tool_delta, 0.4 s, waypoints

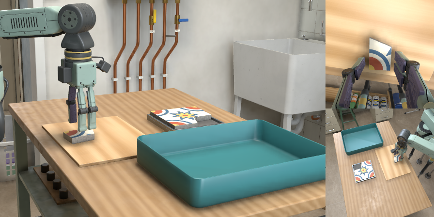R -195 352 1141, 0 100 0, 61 0 -79, 61. Base. Camera 409, 1 27 96, 100 -3 0

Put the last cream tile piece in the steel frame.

R500500521500500500500 B500500500
